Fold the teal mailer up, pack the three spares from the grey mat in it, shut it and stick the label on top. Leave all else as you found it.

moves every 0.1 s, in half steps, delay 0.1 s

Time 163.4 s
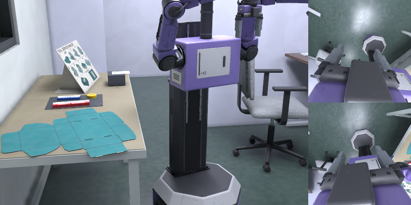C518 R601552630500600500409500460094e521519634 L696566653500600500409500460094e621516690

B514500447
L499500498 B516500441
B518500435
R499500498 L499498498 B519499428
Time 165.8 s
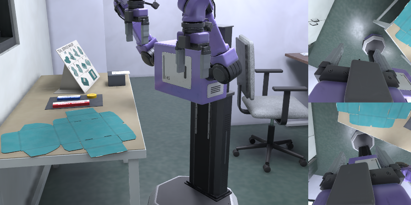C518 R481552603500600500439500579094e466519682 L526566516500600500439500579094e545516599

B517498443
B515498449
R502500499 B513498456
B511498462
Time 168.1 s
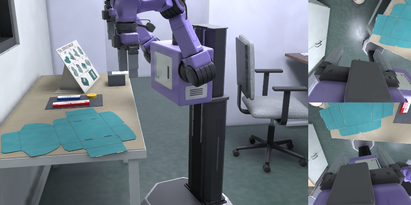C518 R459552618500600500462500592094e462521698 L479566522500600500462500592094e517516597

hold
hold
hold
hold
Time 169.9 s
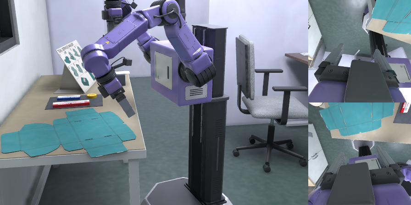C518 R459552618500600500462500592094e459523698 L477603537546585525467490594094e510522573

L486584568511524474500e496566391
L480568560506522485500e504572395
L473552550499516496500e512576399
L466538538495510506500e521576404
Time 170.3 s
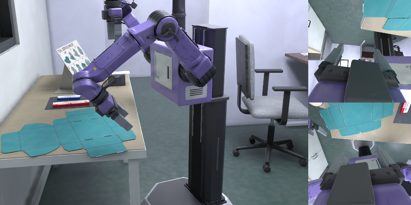C518 R459552618500600500462500592094e459523698 L475619548564573523479489597094e508533555

L460526523491504514500e528578411
L456514508488496521500e533576420
L455504494486490525500e540572430
L458494481484484529500e544564439
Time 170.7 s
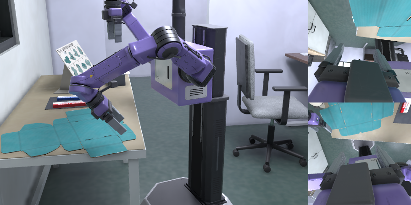C518 R459552618500600500462500592094e458523698 L469624553561577517483492598094e511546540

L463488470484478529500e542558449
L469486466485476526500e543550458
L474484462487476522500e539544466
L482486463489478518500e532536473
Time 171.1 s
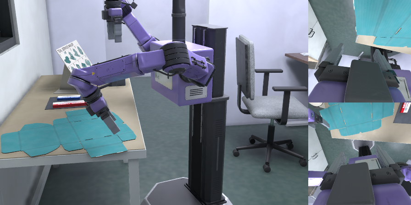C518 R459552618500600500462500592094e459523698 L462623549546588515474497596094e518556531

L487488470491482514500e526526481
L492492479493488510500e519516488
L496496488e511506494
Le505506496
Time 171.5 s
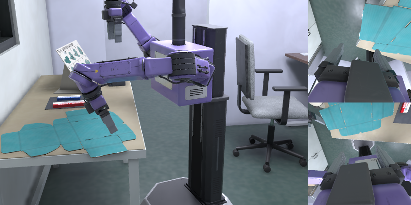C518 R459552618500600500462500592094e459523698 L459620544536592515463500593094e523561527

hold
hold
hold
R474534525500500500460 L496528485492498519460
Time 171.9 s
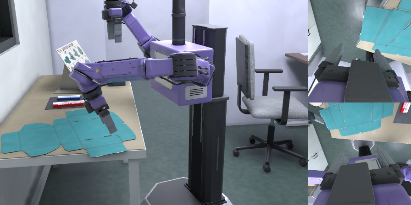C518 R459552618500600500462500592094e459523698 L459620543535593514462500593094e523562526

R446568551500500500460e447536560 L492556473483496538460
R423596570500500500460e430556580 L491582472476496555460
R418602577500498500460e431564584 L490586480475498556460
R416602578500498500464e441568584 L494574492482498543460
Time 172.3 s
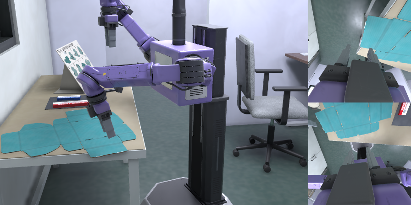C518 R450563626500600500462500592022e449530709 L458630540515599506460500592036e534569522

R418602577e450570583 L498556497491500524479
R418602577e457574580 L500534500
R416604578e465576576
R416604578e472578573
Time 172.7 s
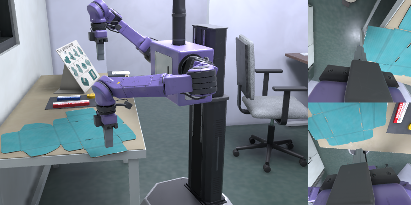C518 R436580639500600499461501592000e441542723 L458639539500600500460500592000e539573520

R418602577e480578570
R418602577e486578568
R418602577e492576563
R418604577e498574561
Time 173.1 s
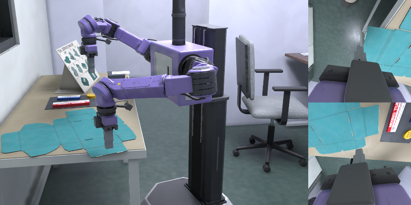C518 R424596650500600499461501592000e439552732 L458639539500600500460500592000e539573520

R418604577500498500500e504570555
R418602577e507566550
R419604576e508560541
R429612566501500502500e507558532
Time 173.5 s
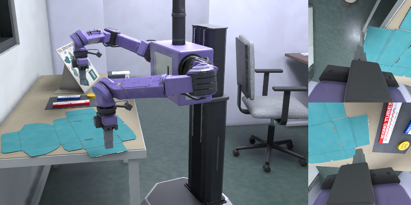C518 R409615665501600499460501592000e440567744 L458639539500600500460500592000e539573520

R444620552e504554522
R467610532e500542510
R484588515e500532507
R495552504
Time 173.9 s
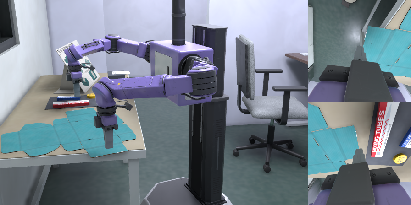C518 R400633673501600500460500592000e440574746 L458639539500600500460500592000e539573520

R500524500
hold
hold
hold
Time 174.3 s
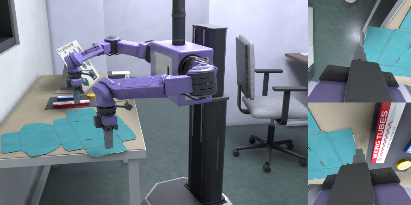C518 R400639674500600500460500592000e440576747 L458639539500600500460500592000e539573520

R500522500 L500522500
R500542500 L501542502
R500552500 L501552502
R500542500 L501544502
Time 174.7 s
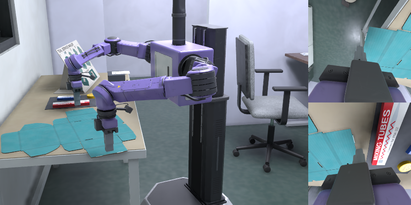C518 R400643674500600500460500592000e440577746 L458643539500600500460500592000e538574520

R502528499 L498528501
R503516498 L500516503
R504508492 L496506508
R506502488 L495502514
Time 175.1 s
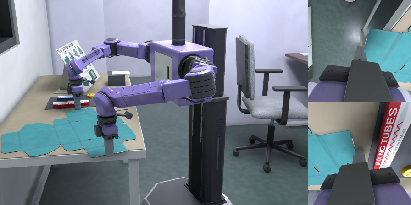C518 R400648673500600500460500592000e439578746 L458648539500600500460500592000e537575520

R506502488
hold
R502496493 L496494505
R502488493 L498486507
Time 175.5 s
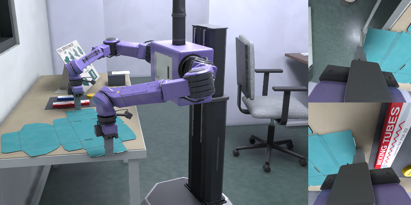C518 R400648673500600501460499592000e439578745 L457648540500600499460501592000e536575520

R503478490 L496476508
R504468489e500498500 L496468511501500502500
R508460484 L494460515
R510454480 L491454522
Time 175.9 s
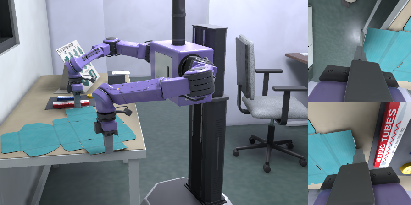C518 R400644672500600501461499592000e439577745 L457644540500600499460501592000e537574520

R514450472 L489450528
R518448464 L485450536e484484505
R522450456 L482452543e479484506
R522456453 L479456546
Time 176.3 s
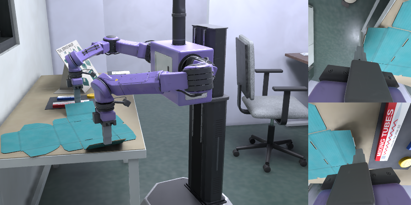C518 R402636669500600501461499592000e438575744 L456636544500600499460502592000e535571521

R514456469 L486456531
R500456483 L488456511
R470464470 L458464497
R440478443e470494430 L417478492e428488521
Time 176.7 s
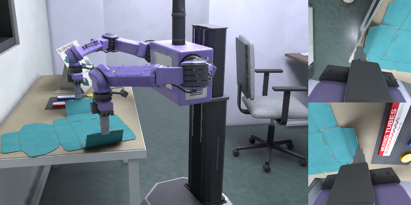C518 R403628663500600500461500592000e437570740 L452628548500600500460500592000e532567522

R418496417e460500397 L381496494e395492534
R412510406e461508384 L369510496e385502544
R426536411e468520391 L385536504e395514544
R448558424e477532410 L410558510e416528538
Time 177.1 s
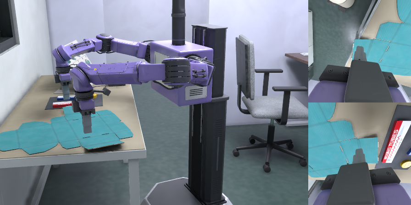C518 R390628651501600500460500592000e431570727 L435628548501600500460500592000e518566527

R470572450e486536441 L444572512e442534526
R485570474e492534469 L470570507e470532513
R496564491e497530490 L490564503e487528502
R500556500e498528497 L498556501e494524499
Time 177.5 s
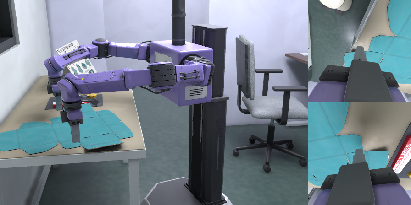C518 R385640643501600500460500592000e428576714 L425640549501600500460500592000e506572533

R500548500 L500548500e494524499
R500540500 L500540500
R500528497 L498528501
R502518496 L501518504
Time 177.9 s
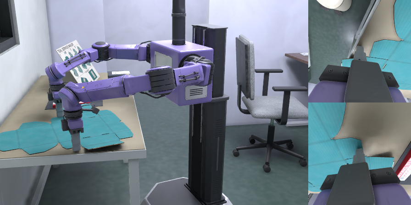C518 R385647643500600500460500592000e428579714 L425647549500600500460500592000e506574533

R506508491 L497508510
R509508486 L494504515
hold
hold
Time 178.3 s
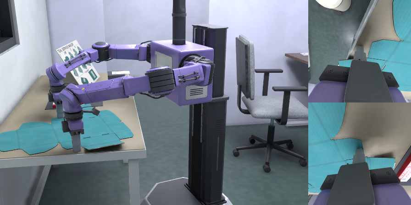C518 R385647641500600500460500592000e428580713 L425648551500600500460500592000e505575533

R502502496 L497496502
R500494497 L498488501
R502478496 L497472502
R502460493 L496458505
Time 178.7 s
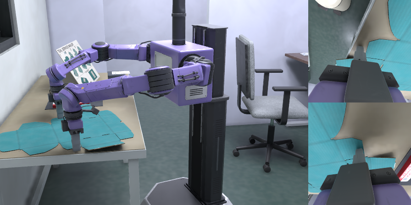C518 R386647640500600500460500592000e428579712 L424647551500600500460500592000e504575534

R508446487e501480494 L494448515
R508448484 L493448518
R500472500 L500472500
R490500520 L509500478
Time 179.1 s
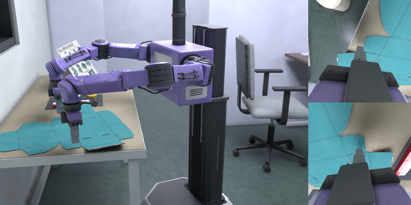C518 R387639638500600500460500592000e428576711 L423638553500600500460500592000e504570534

R487532530 L514534472e515520486
R490552523 L510552477e507530490
R496550511 L506550491
R500538497 L498538501
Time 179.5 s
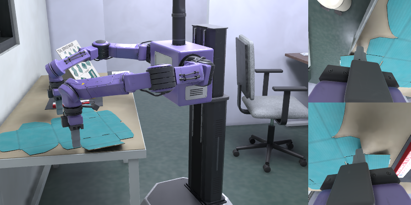C518 R385645642500600500460500592000e428578714 L425645549500600500460500592000e506574533

R506520491 L496520511
R508506487 L495506514
R506490488 L495490514
R506478488 L496476511
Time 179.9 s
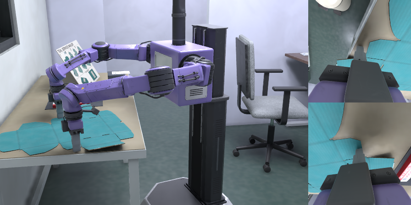C518 R386647641500600500460500592000e428579712 L424647551500600500460500592000e504575533

R506464485e501486494 L494462515
R510454480e499482486 L491454522
R514450469e500482480 L486450531
R517452460e500482470 L482454539
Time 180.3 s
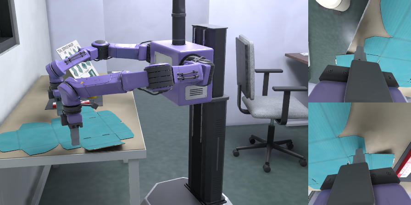C518 R387640638500600500460500592000e428576710 L423640555500600500460500592000e503571535

R523458448495500496500 L476458551507500502500
R529466438488500494500 L471466562514500505500
R531480432481500492500 L469480568519500508500e481504514
R532496429478500491500 L468496571520500510500e481516512
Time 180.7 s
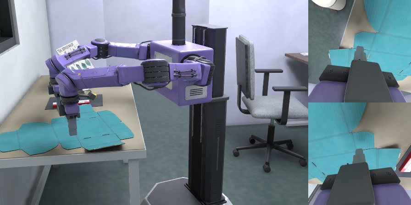C518 R391635629502600496460504592000e428574707 L419635562498600504460496592000e501569537

R531516432478500491500 L470516570520500510500e484524509
R529530436480500490500 L471530564520500510500e480530510
R525542444484500492500 L475542556516500508500e483530510
R521550454489500496500 L479550546511500504500e484532512
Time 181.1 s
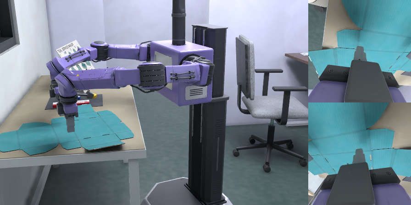C518 R396637618507599484461517590000e428577703 L414637574493599515461483590000e498572539

R516556468 L487556532e481528514
R510552480 L491554522e486530511
R506538488 L496538511e492522506
Le497512502
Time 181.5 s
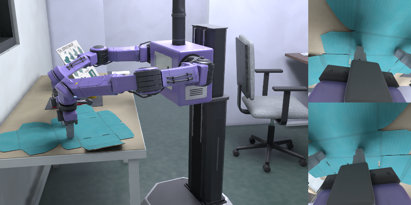C518 R398646612508598481461520590000e428582699 L412646579492598519461480590000e495577542

hold
hold
R485464526507500502500 L509468478495500496500
R467430560512498506500e498460534 L519432456488498494500
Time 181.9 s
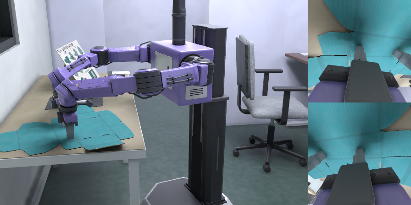C518 R398647612508598481461520590000e428583698 L412647580492598519461480590000e494578542

R447416600516498508500e499452558 L534416422482498493500
R440432627518498507500e500464570 L550430403481498492500
R434462642519500508500e501478574 L554464385481500492500
R430488640520500507500e503488568 L550492383483500490500
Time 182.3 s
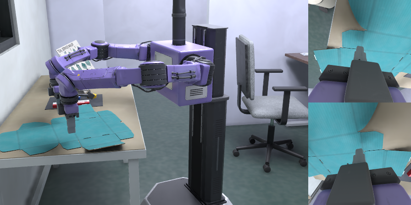C518 R390635628504599490460511591000e428577706 L418635567495599509460490591000e499571539

R446520605518498507500e503504548 L536522411484500492500
R466544565514498505500 L523542448487498492500
R486558531 L512554479
R494558512 L504556492
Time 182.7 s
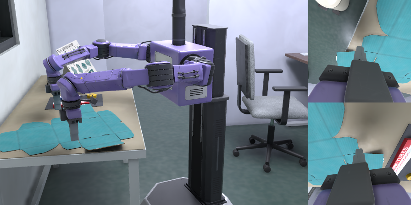C518 R382640645500600499459501591000e428577715 L423640553500600501459499591000e504571534

R498550504 L500550497
R501540502 L500540500
R502526499 L500526503e497518500
R502516496 L498516504
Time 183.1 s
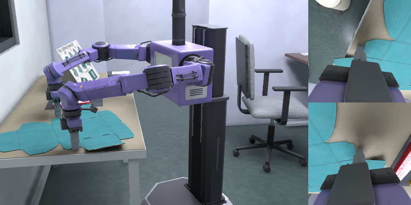C518 R382647646500600500459500591000e428579715 L423647553500600500459500591000e503573535

R503508490 L496508508
R506502485 L494502512
L492502513
hold
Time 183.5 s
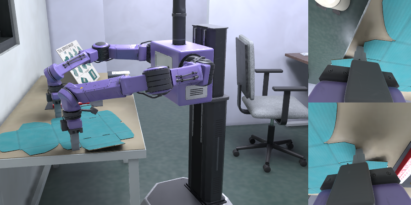C518 R382648645500600500459500591000e428580714 L423648554500600499459501591000e502575535

R504496492e500504500 L496496508
R504488492e500500500 L496488508
R506472491e499494498 L496472511
R508456487e499484496 L494456515
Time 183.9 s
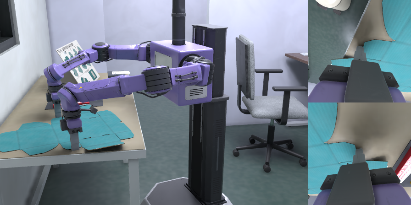C518 R382647645500600501459499591000e428580714 L423647554501600499459501591000e502575535

R512444479e501478494 L492446523
R514448475 L489448526
R506472491 L497470510
R494502512 L506500488
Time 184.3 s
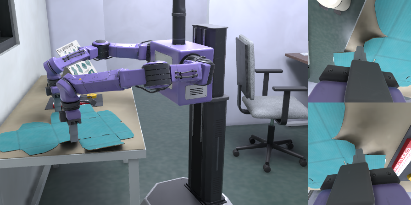C518 R383639642500600501459499591000e428577713 L422639556500600499458501591000e502571536

R488536524 L512534476e516520485
R490552523 L510552477e509530488
R497550510500500500500 L506550491
R500534500 L498536501
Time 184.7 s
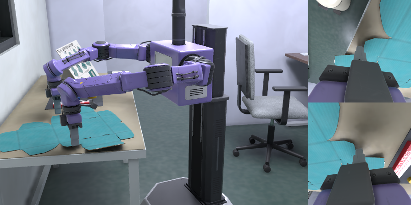C518 R382644645500600500459500591000e428578715 L423644553500600500459500591000e503572535

R504518492 L494518509
R506506488 L494506512
R506490488 L494490512
R506476485 L494476512
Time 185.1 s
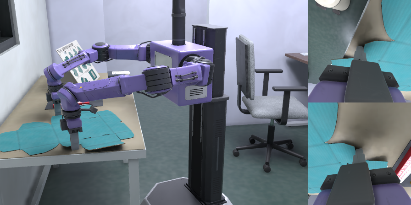C518 R382647644500600501459499591000e428580714 L422647554500600500459500591000e502574535

R510462480 L492462519
R512454473 L489454526
R518452464e500480480 L485452536
R522454453497500500500e500486477 L479454546503500500500
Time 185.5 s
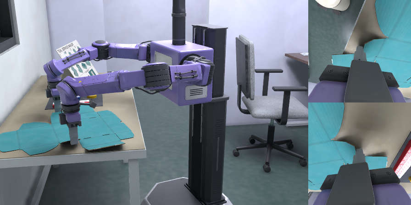C518 R383641642500600501459499591000e428577713 L422641556500600499459501591000e502572536

R528460441492500496500 L472460559508500504500e482490519
R533470430487500492500 L467470570515500506500e479498518
R534488425481500492500 L465488574519500508500e478510517
R532498426480500490500 L465500574520500510500e481514514
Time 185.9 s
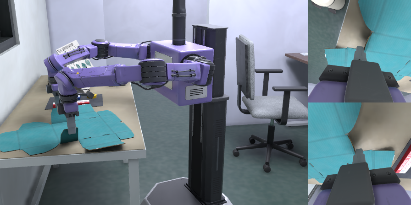C518 R388635633502600496459504591000e428575708 L417634566498600504459496591000e498569539

R533514430478500491500 L468514571520500510500e482520513
R532528436480500490500 L470528567520500510500e481530512
R526542445484500492500 L474542555516500508500
R521550454488500494500 L478550544
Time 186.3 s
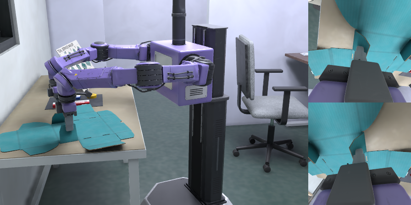C518 R393637621507599485460517590000e427578704 L412637577493599515459483590000e495572542

R515554466 L484554532505500504500
R512554479 L491554522
R506538488 L495538514
hold
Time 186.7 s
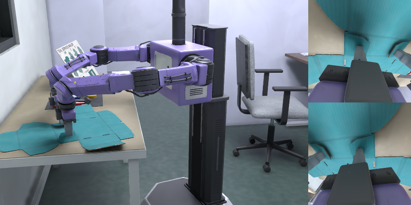C518 R395646616509598481460521589000e428582701 L410645583492598519460480589000e492577544

R501500502 L500504500500500500510
L497504500500500500505
hold
hold
